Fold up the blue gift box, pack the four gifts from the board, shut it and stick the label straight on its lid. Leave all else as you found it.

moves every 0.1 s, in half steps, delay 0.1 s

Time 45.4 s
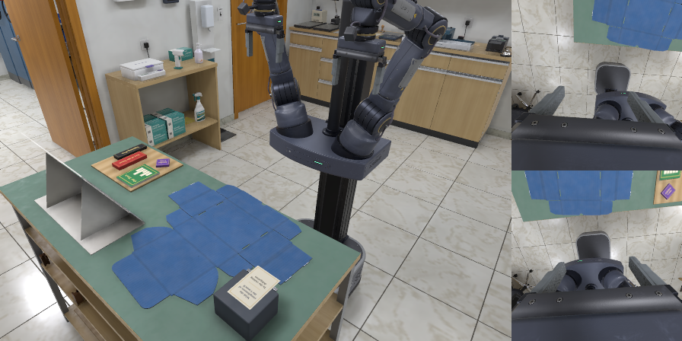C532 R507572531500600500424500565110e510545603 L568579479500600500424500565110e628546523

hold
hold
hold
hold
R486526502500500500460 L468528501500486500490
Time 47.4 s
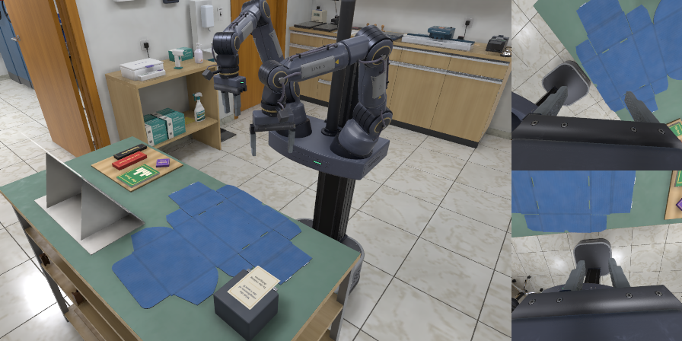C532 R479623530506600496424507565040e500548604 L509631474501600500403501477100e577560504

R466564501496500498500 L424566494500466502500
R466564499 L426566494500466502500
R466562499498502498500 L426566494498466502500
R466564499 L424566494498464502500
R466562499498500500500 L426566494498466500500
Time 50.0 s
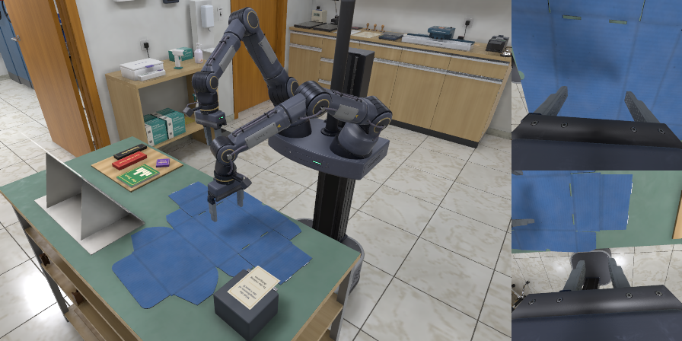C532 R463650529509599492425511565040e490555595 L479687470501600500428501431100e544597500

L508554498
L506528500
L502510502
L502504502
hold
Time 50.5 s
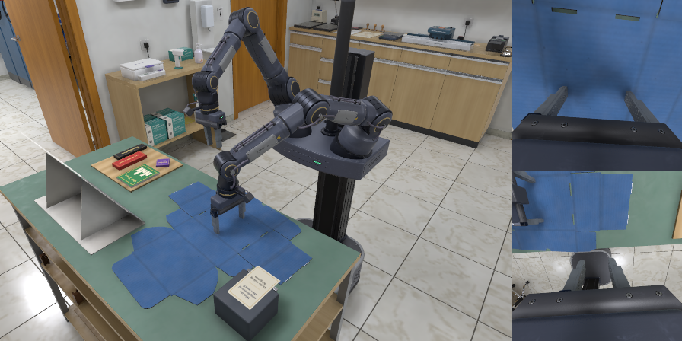C532 R463650529508599492425511565040e490555595 L479694470500600500428500430100e543601499

hold
L514506506500504500500e508496492
L530506507500506500500
R504498502 L550506510500510500500
L562508512500514498500
L568508514500518498500
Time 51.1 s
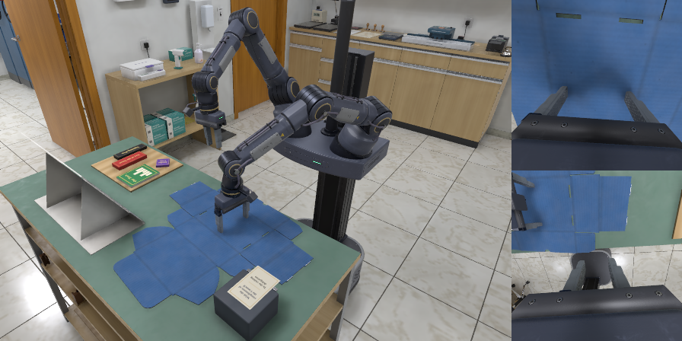C532 R463651529509599492425511565040e490555595 L486694472500600500425500434100e548593498

L568506514500520500500
L569506516500524500500
L565506518500526500500
R502498500 L559506522500530500500
L549508522500532500500
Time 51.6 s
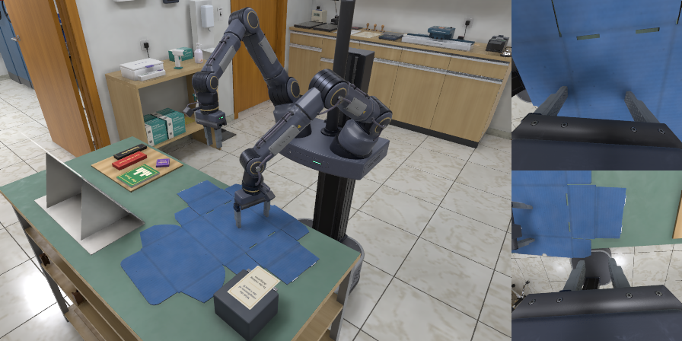C532 R463651529509599492425511565040e490555595 L500694475500600500414500449099e556584496

L537506521500532500500
L529508517500530498500
L516506511500520500500
hold
hold
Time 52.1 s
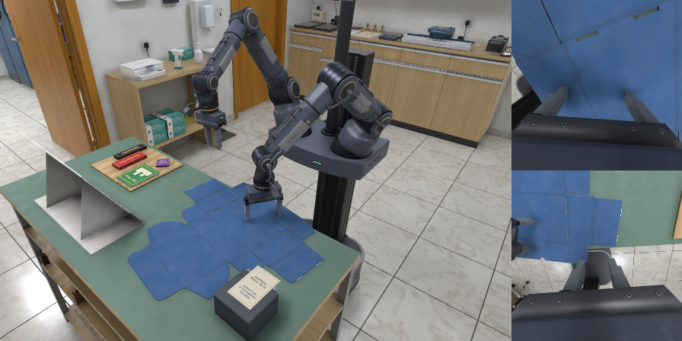C532 R463651529509599493425511565040e490555595 L508694480500600500404500473100e561579495

hold
R493518480500502500500 L504474496500512502500
R483536461 L502444486498524502460
R478544451500504500500 L495440460496532504460e537484481
R478544453500506500500 L496462442498538506460e533506465
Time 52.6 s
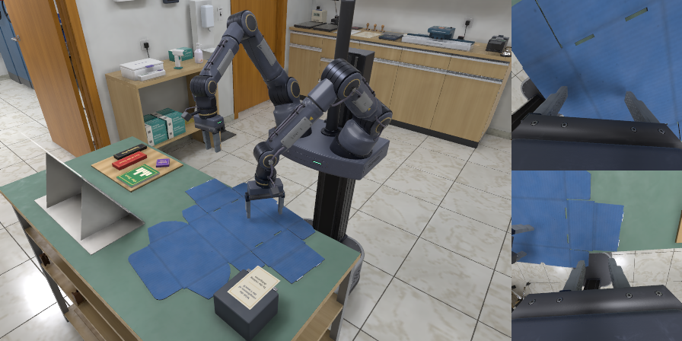C532 R461656523509599493426511566040e486559587 L508687477499600499401499485100e566576494

R480544453500506500500 L496482430498540506460e527520461
R478544453500506500500 L496492426498540506460
R478544453498506502500 L496498426498540506473
R479544455498506502500 L496498426496542506500
R481542455500506500500 L496498430496540506500
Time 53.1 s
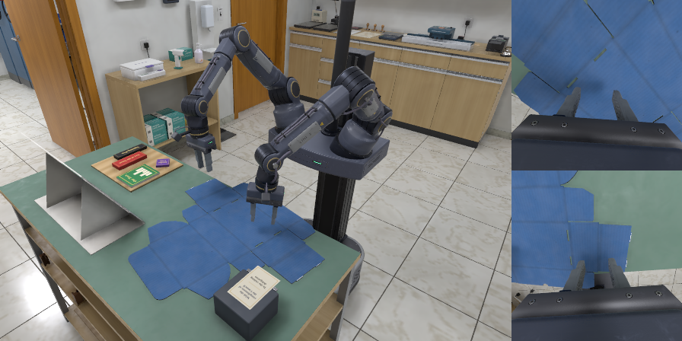C532 R454668510508599492429511570040e481570573 L507684458493600499403494522041e572583483

R479544455500506500500 L496496426496540506500
R479544455498506500500 L496498426496542504500
R481546457498506502500 L496498428496542504500
R483550461500506502500 L494502428498540506500
R487556468500504500500 L496508430498540506500
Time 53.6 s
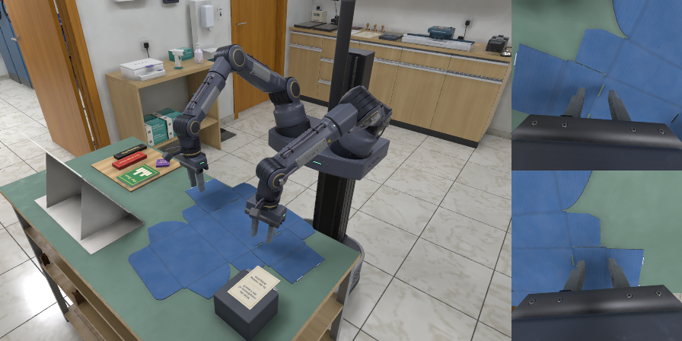C532 R449681498508599492433511574040e478585561 L505683438488599500419490558040e574596476

R491556480498504500500 L496530444496536506500
R498552490 L497548462496530504500
R502540496 L499548482498518502500
R502524500 L500536496
R500510502 L500518502
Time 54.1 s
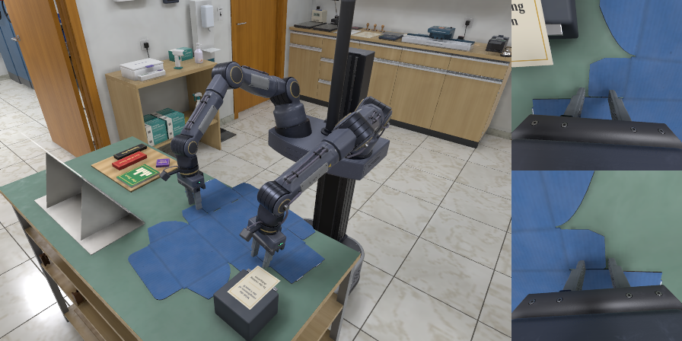C532 R447694493508599492435511575040e476594557 L504692427485599502436489576040e571609472

hold
hold
R506502498 L496502508
R510498494 L492498512
R512498492 L490498514
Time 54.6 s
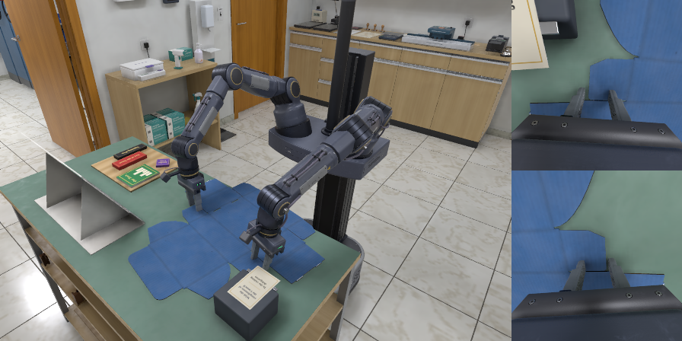C532 R447694493507599492435511575040e477594556 L504694427485599501436490576040e570610473

R510496496 L494496514
R514496504 L503496516502502500500
R524496511498502500500 L511498522504502498500
R533496519 L517498525506502496500
R537496523498502498500 L521498529506502496500
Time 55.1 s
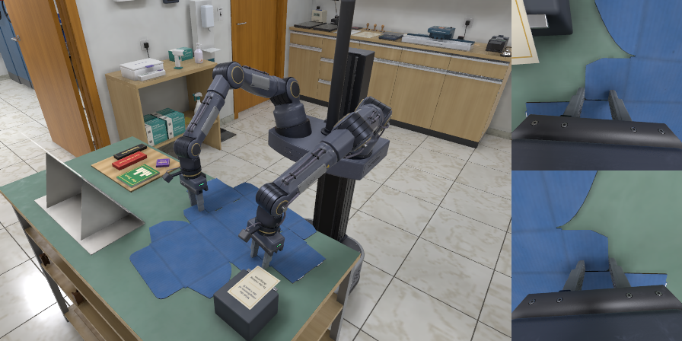C532 R450694494507599492436511576041e477592556 L504694429487599502437490577041e571608473

R539496525500502498500 L521498531508504496500
R537496523500502498500 L521498529508504496500
R535496519498502498500 L519498527508502496500
R529498515 L515498524506502496500
R518498507 L507498518
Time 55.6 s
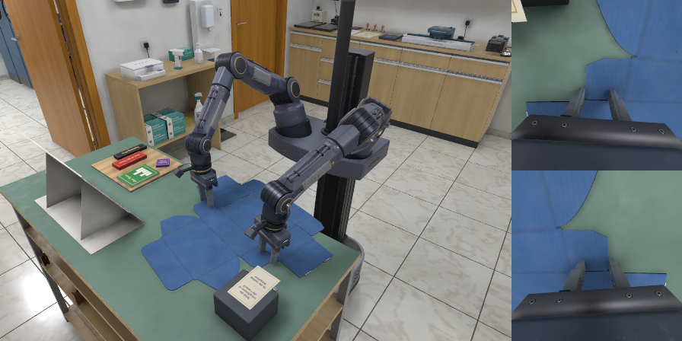C532 R458694501507599492438511577041e480584560 L511694435492599507438489578041e574603472

hold
R508496498
hold
hold
R506490494 L496490508
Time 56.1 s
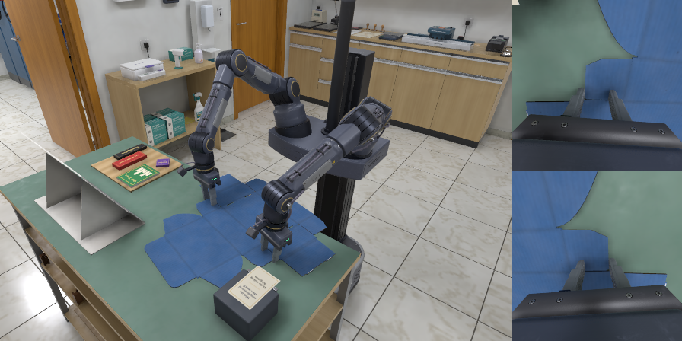C532 R459694502507599492438511578041e480583560 L512694435493599508438490578041e575603472

R506482494 L494484508
R506474492 L492476510
R508470492 L492470512
R512466488 L491466516
R514468488 L491468516
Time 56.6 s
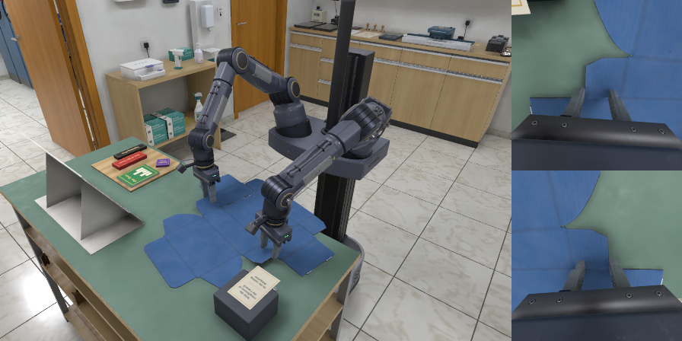C532 R459689501507599492438511578041e481580561 L511689436493599508438490578041e575600473

R512478490 L490478514
hold
R502496502500502500500
hold
hold
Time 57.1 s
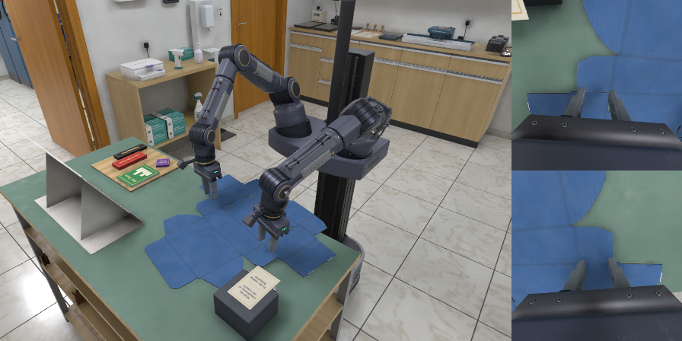C532 R461686499507599491438511578040e483579561 L510686438493599509438489578040e575598474

hold
hold
R500500502 L500498504
hold
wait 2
R492508512488498490500 L514508486512500508500
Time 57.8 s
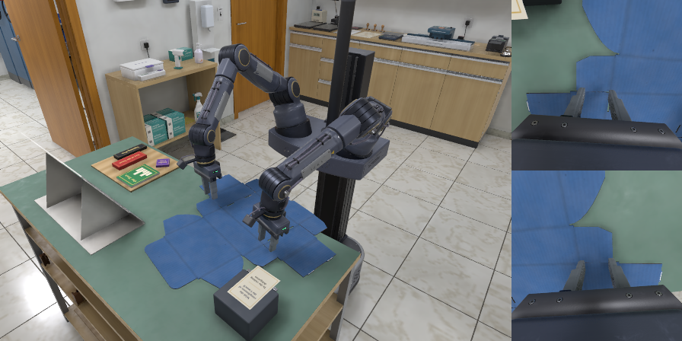C532 R461686499507599491438511578040e482579561 L510685438493599509438489578040e575598474

R485520519477498483500 L523520473523500517500
R485530517475500481500 L519532479525500521500
R494532508477500483500 L508532494521500519500
R504520500486500488500 L498520506512500512500
R510504492 L492504512
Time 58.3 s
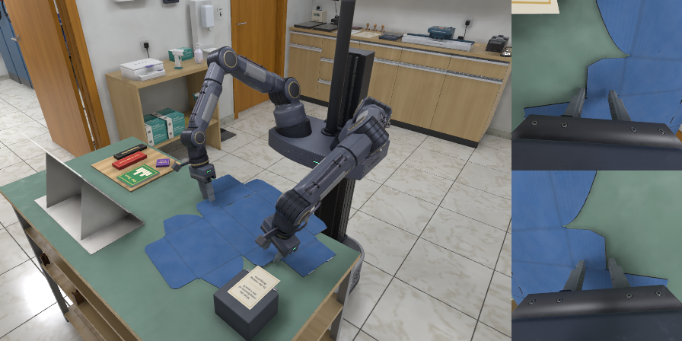C532 R458692502521594474441534573040e470585572 L512692434479594526442466574040e581610468

R514486488500500502500 L490486514498500498500e494498502
R514472486502500502500 L491472516
R517458483496500496500 L487460522504500504500
R521454477488500490500 L481456529512500510500
R527458471486500488500 L475460535516500511500
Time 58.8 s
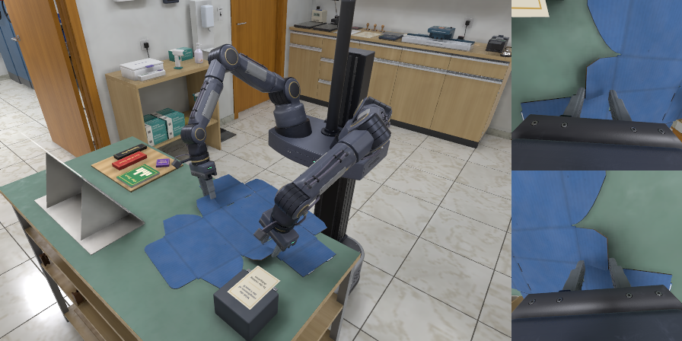C532 R461685498523593471442537573040e472582572 L510685437477593528442464573040e582606469

R527462469488500490500 L473460535512500510500
R533466463490500492500 L469466541508500508500
R537476457492500494500 L467476547506500506500
R539492455494500496500 L466492549506500504500
R540504453494500496500 L464504549506500504500
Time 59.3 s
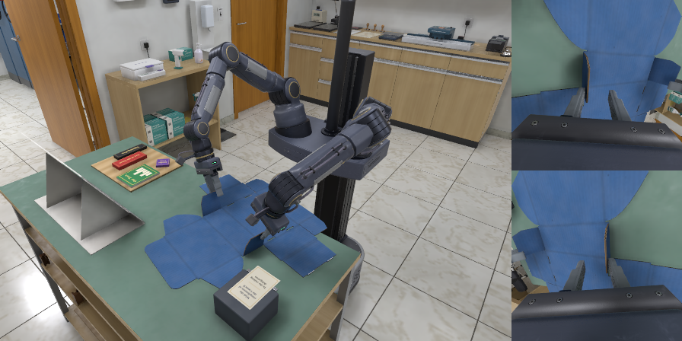C532 R470678488528589464445546570040e473581571 L501678448471589535444454570040e581603470

R539518457494500494500 L465518547506500504500
R533528463494500494500 L469530541506500506500
R523534475496500496500 L479536531506500506500
R517536481496500496500 L487536522504500504500
R510530490496500498500 L492530514502500502500
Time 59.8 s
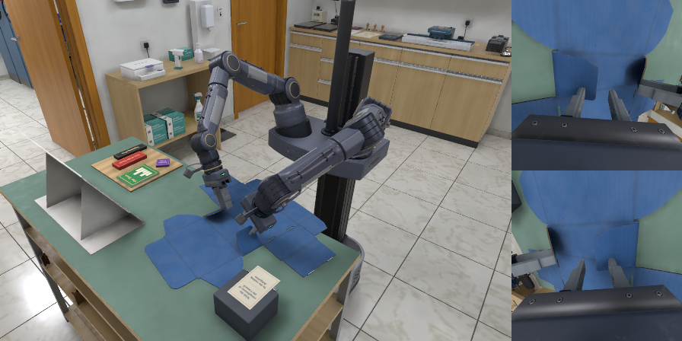C532 R477686479532586460447551567040e473589564 L494686457468586540446449567040e577608470

R506522496496500498500 L496522508502500502500
R502512500 L500510504
R502504502
hold
R500498502 L502498502
R496482508502500502500 L506484496498500498500
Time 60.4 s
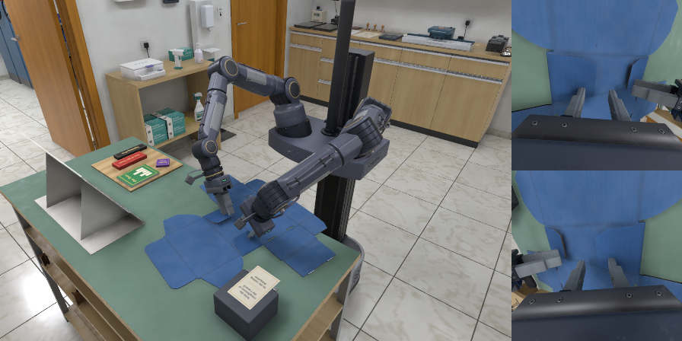C532 R478689478533585459447553566040e472591563 L493689458467585541447448567040e577610470

R490464514504500504500 L512466490496500496500
R483454527504500506500 L519452479494500496500
R475450537506500506500 L527454469492500496500
R463442545506498504500 L523476469484500493500
R456436549506496504500 L513502478474498487500
